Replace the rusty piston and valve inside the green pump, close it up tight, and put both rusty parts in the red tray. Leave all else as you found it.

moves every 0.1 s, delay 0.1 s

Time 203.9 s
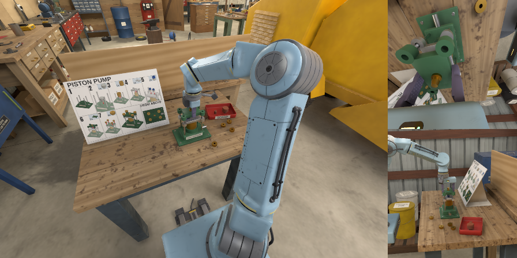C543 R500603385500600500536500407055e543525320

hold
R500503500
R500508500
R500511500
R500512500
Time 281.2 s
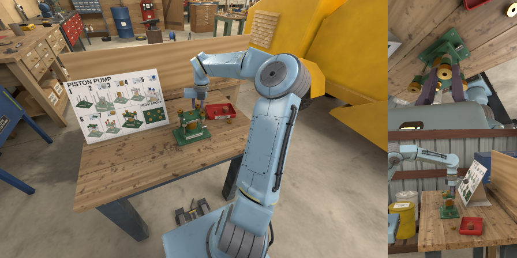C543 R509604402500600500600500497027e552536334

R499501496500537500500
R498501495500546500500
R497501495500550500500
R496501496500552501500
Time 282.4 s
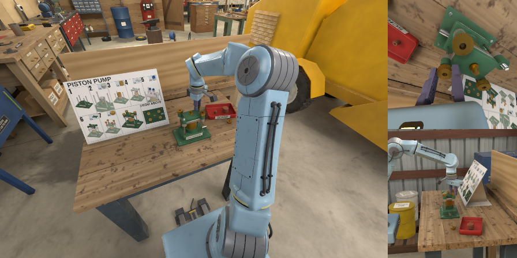C543 R504604399500600500444500417027e537529327

R496500505500552500500e491501502
R497500506501554500500
R498500507501555500500
R499500507500554500500
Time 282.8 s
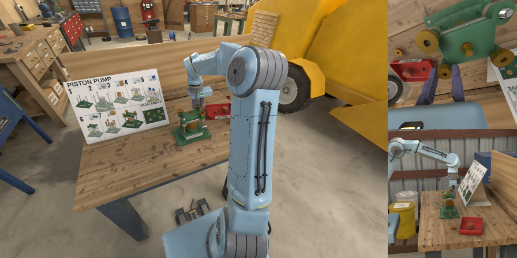C543 R503604401500600500401500483027e532529328

R501500507500554501500
R502500507500554501500
R503500506501554500500
R504500505501554500500
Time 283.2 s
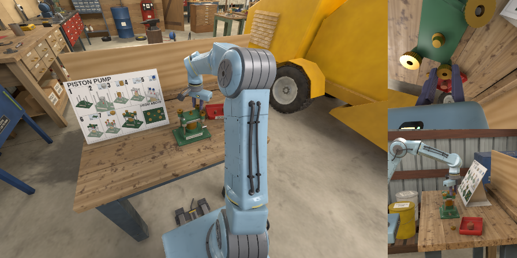C543 R503604404500600499415500552027e527529329

R505500504500554501500e495500500
R506500503500555501500e495500499
R506500502501555500500e493499498
R506500500501554500500
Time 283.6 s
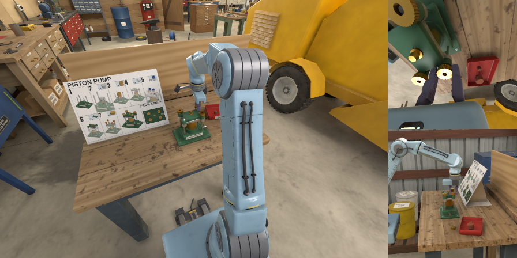C543 R505604405500600499481501598027e523530329

R506500499501554500500
R505500498500554500500
R505500497500555500500
R504501496500554500500
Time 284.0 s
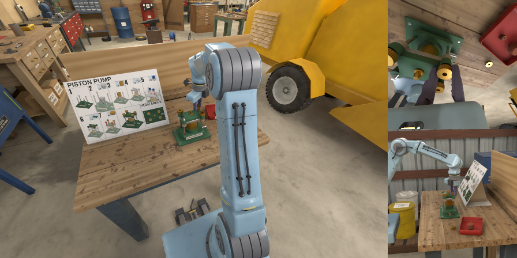C543 R508604404500600500567500575027e519529327

R503501495501553500500
R501501495501548500500
R501501496500539500500
R500501498500521500500
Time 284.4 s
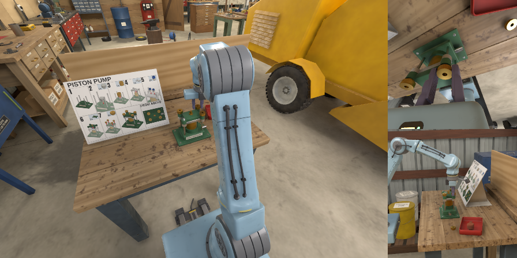C543 R509604402500600500600500508027e515528324

R500501500500506500500
hold
hold
R500500501500500500510
hold
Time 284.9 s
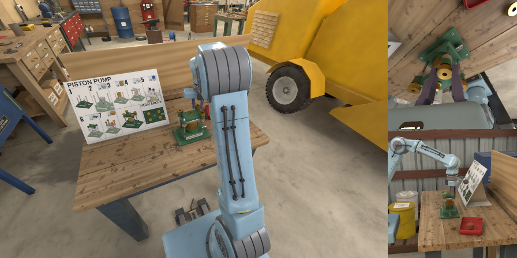C543 R509604402500600500600500497027e514528324

hold
hold
R500500500500496500500
R502500502500486500500
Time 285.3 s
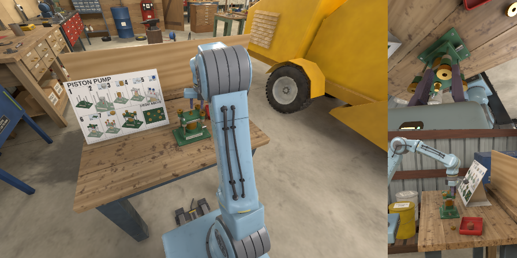C543 R509604402501600500600500496037e514528324

R503500504500474500500e510501504
R501500506500460500500
R498500507500450500500
R495501507500446500500
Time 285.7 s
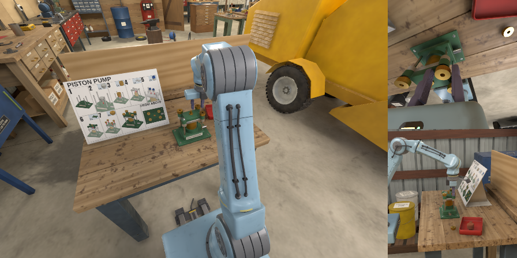C543 R510604403500600500594500534037e517528325

R494500506500445500500
R493500504500445500500
R492500503500445499500
R491500502500444499500e510502505
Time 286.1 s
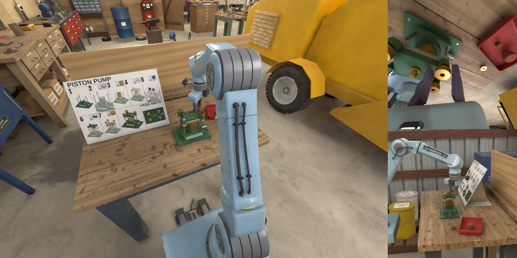C543 R508604406500600500540500592037e520529328

R491500499500444500500
R493500497500444500500
R493500496500446499500
R494500495500445499500
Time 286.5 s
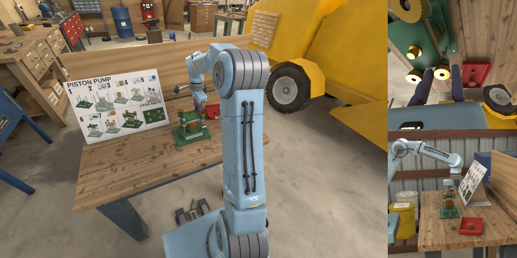C543 R504604406500600500457500590037e524530329

R495500493500445500500
R496500492500444500500
R498500492500444499500e512499499
R499500492500445499500e514499499
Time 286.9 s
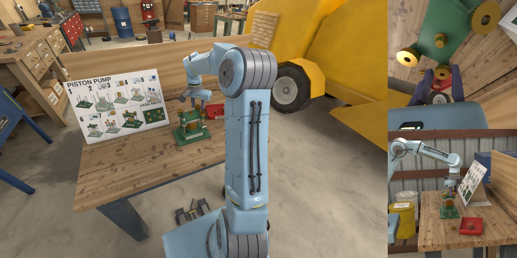C543 R502604403500600500404500529037e528529329

R502500492500447500500
R503500492500448500500
R504500493500447499500
R505500494500447499500
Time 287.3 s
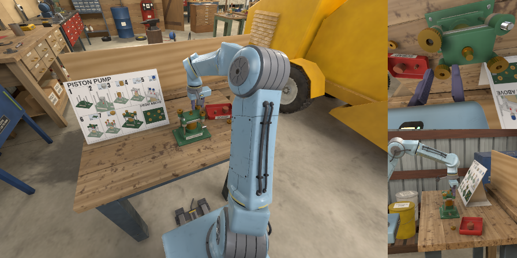C543 R502604400500600500413500450037e533529328

R507500496500448500500
R508500497500448500500
R508501499500450499500e516504502
R507500500500450499500e517505504
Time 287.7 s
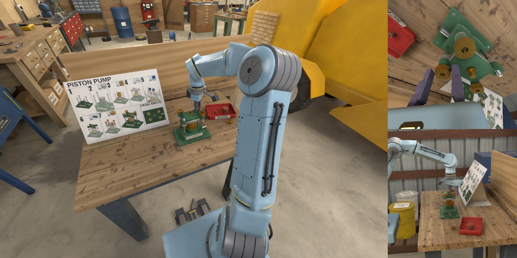C543 R505604398500600500475500403037e539529327

R508500501499450500500
R507500503499449500500
R507501505500450500500
R506500505500450500500
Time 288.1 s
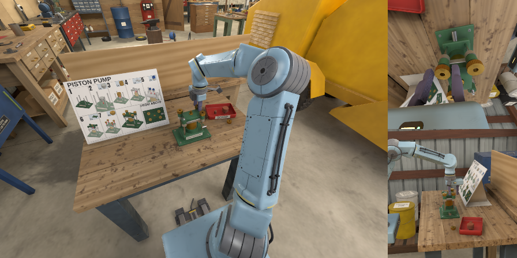C543 R508604398500600500549500413037e545531329

R504499506500450500500
R503500507500452499500
R501500506500460499500e510509510
R498500504499471500481e507508509
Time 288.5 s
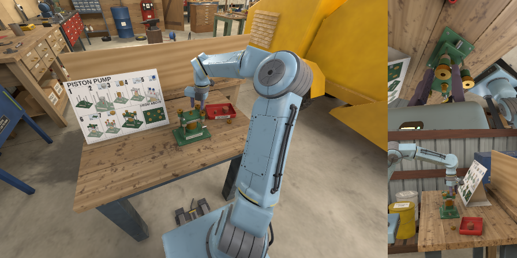C543 R510604401500600500595500470037e550534332

R498501503499485500500
R498500500500495500500
hold
hold
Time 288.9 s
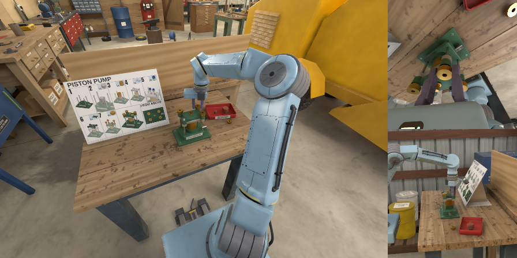C543 R510604402500600500600500497027e552536334

hold
hold
hold
R500500498500518500500
R499500496500536500500
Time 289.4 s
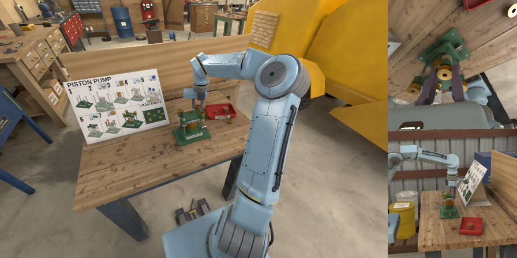C543 R509604402500600500600500497027e552536334

R498500495500546500500
R497500495500549501500
R496500496501550501500
R495500496501551500500e489494493
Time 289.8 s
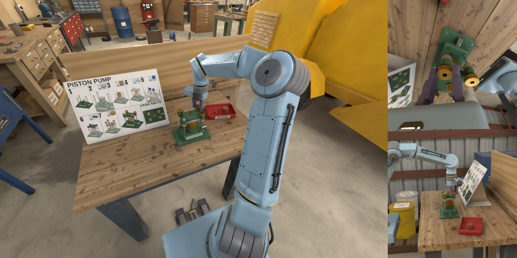C543 R509604400500600499579500439027e548533331

R494500497501550500500
R493500499501550501500
R493500500501551500500
R493500501501551500500
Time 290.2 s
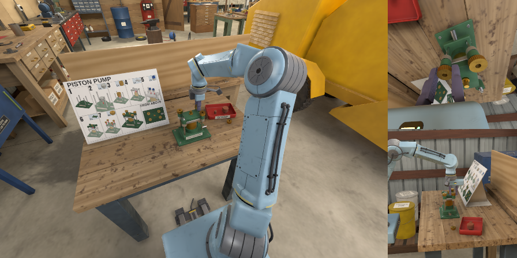C543 R507604399500600500514500401027e542530329

R493500502501552500500
R493500504501552500500
R494500505501552500500e489500501
R495499506501553500500e490500502
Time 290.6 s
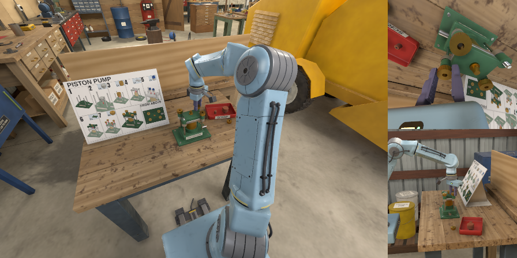C543 R504604399500600499439500420027e536529328

R496499507501552500500
R497499507501552500500
R498499508501553500500
R500499508501554500500
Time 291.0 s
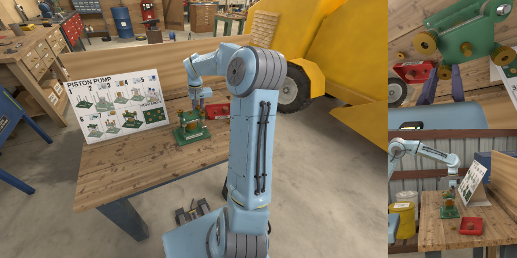C543 R503604401500600499402500478027e531529328

R501499508501555500500
R503499507501555500500
R504499506501555500500
R505499505501555500500e494501500
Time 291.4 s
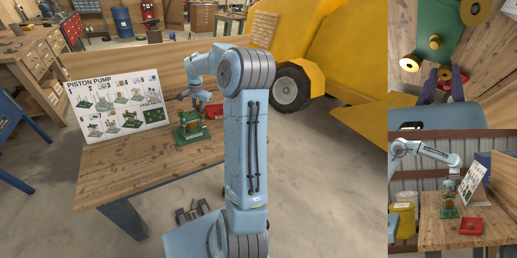C543 R503605404500600499424501565027e526530329

R506499504501556501500
R507499503501556501500
R507499501500556500500
R507500499500555500500
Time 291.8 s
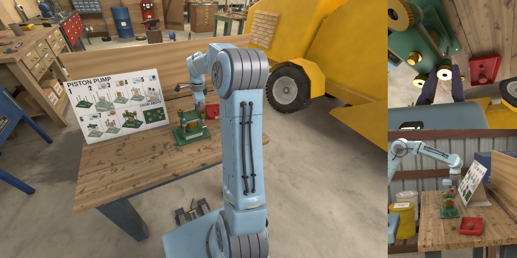C543 R505604405500600500488500599027e523530328

R506500498500555500500
R505500497500554500500
R505500496500554500500
R503500495500553500500
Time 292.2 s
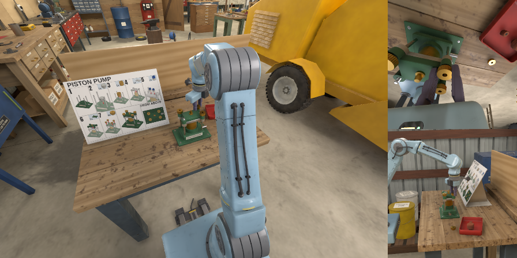C543 R508604404500600500572500569027e518529326

R502500494500553500500e494497493
R501500495500540500500
R500500497500525500500
R500500498500518500500
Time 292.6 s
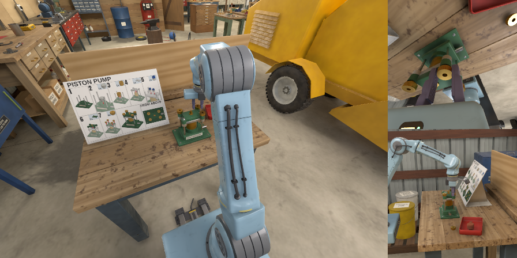C543 R509604402500600500600500504027e515528324

R499500498500516500500
R499500498500516500500e490500497
R499500498500514501500e482502496
R499500499500508500500
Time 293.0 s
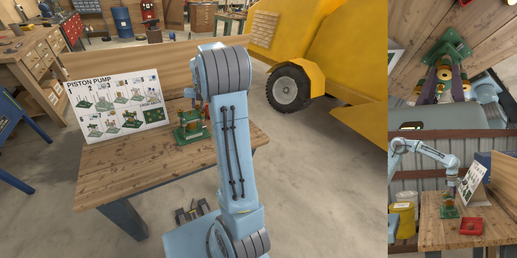C543 R509604401500600500598500480027e512528323

hold
hold
R500501499500507500500e485503499
R499501498500514500500e471507498
